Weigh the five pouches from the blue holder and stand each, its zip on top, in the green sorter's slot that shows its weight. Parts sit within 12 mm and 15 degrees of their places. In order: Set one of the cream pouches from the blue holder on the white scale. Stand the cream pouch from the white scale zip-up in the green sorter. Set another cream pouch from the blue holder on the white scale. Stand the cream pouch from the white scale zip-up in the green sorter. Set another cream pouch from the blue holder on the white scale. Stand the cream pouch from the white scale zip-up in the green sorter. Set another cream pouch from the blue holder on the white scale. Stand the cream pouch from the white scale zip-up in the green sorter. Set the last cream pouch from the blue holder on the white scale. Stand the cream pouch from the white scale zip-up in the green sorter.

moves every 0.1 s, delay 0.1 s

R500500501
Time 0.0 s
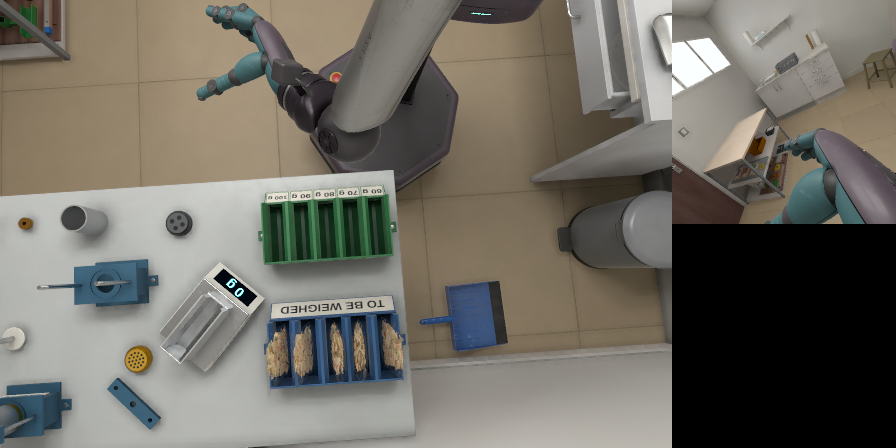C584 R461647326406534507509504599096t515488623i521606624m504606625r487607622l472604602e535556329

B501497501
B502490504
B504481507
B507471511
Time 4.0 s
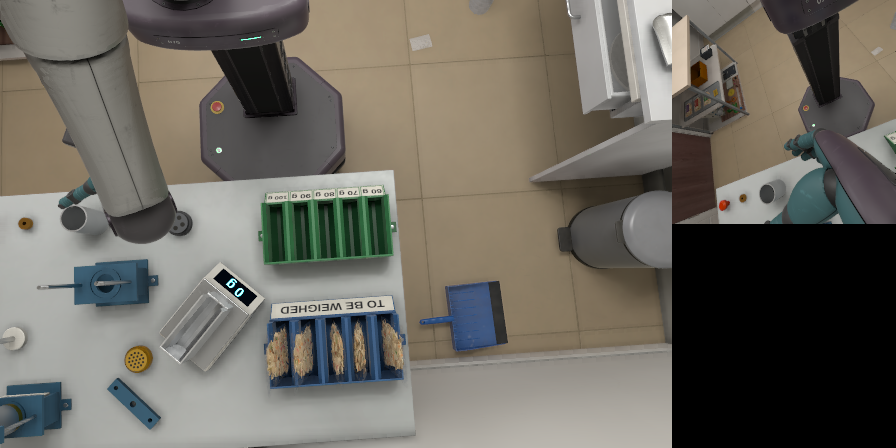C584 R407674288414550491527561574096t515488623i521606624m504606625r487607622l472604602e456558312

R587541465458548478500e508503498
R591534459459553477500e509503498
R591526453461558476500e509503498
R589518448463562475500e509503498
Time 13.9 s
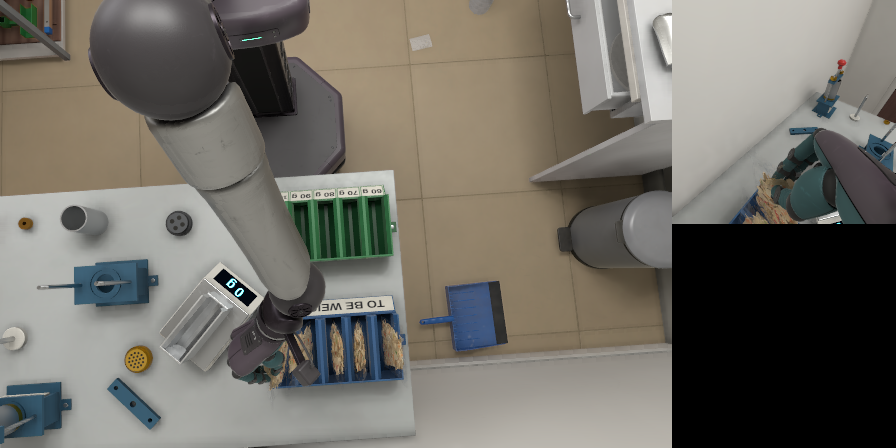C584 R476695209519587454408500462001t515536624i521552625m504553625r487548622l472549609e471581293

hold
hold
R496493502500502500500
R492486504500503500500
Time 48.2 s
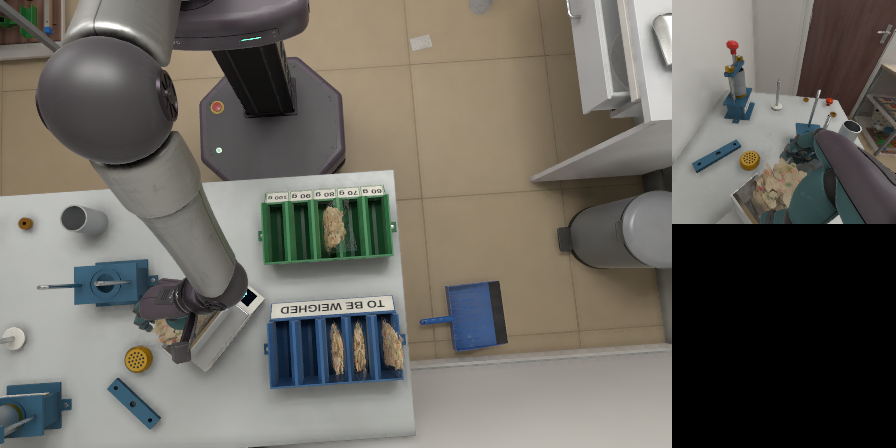C584 R428709225489587452402500522065t515506625i521587626m504585626r488583622l471587610e458588286

R495496505501505499500
R495496505502506499500r500502500
R495496505502506499500
R495496505502506500500
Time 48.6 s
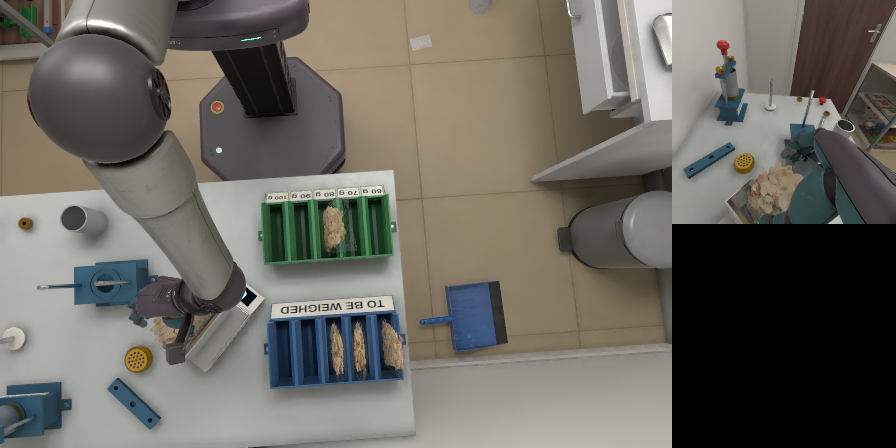C584 R426708226487587453404500527070t515504624i521589625m504589625r487589621l473590609e456587286

R495496505501505500500
R496497505501504500500
R495497505501503500500
hold
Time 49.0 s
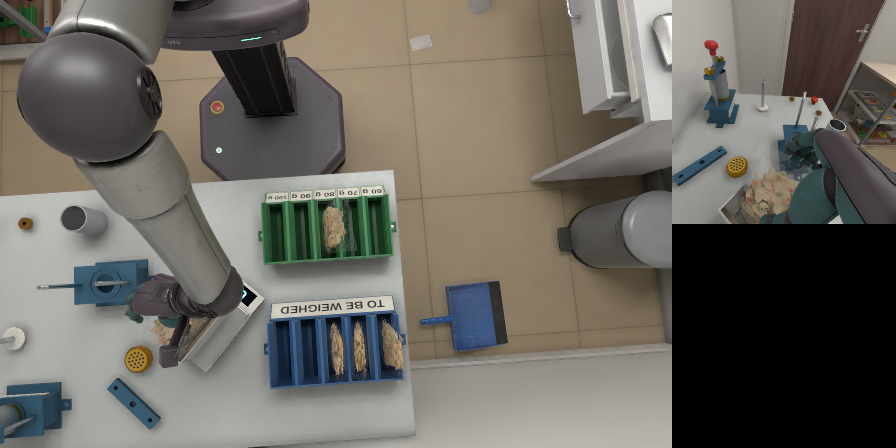C584 R425707228484588456406500533070t515504624i521589625m504589625r487590621l473590609e455586287

hold
hold
hold
hold
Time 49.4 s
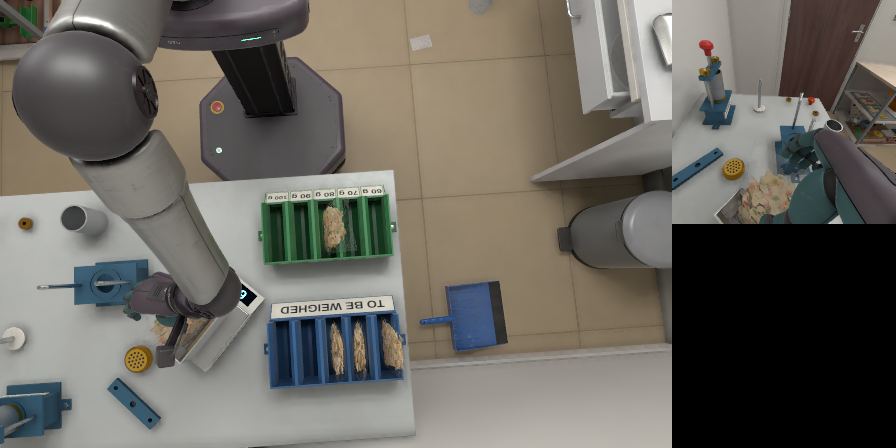C584 R424707229484589457406499534070t515504624i521589625m504589625r487590621l473590609e454586287

hold
hold
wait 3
R502500499t500506500i500493500m500494500r500494500l500495500
R504500497t500512500i500487500m500488500r500488500l500489500
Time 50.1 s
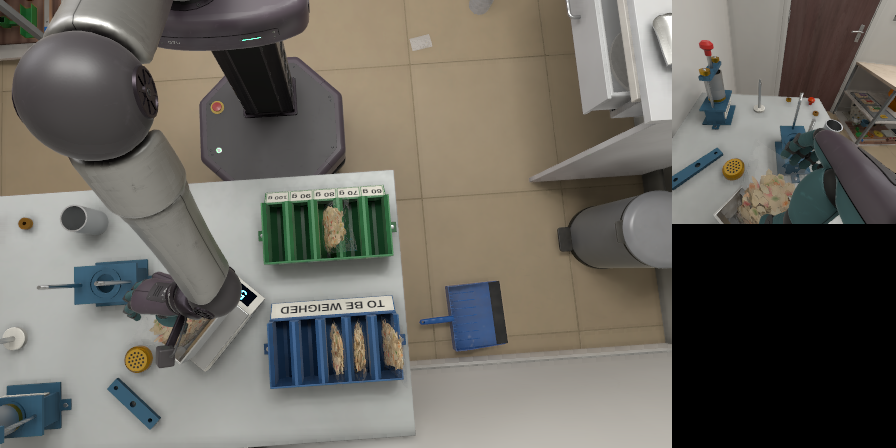C584 R424707229484589457406499534070t515504624i521589625m504589625r487590621l473590609e454586287

R506501495t500511500i500487500m500488500r500488500
R507502494t500511500i500488500m500488500r500488500l499494499
R507504493t500510500i500493500m500489500r500489500l499492499
R506504492t500509500i500495500m500495500r500495500l500496500
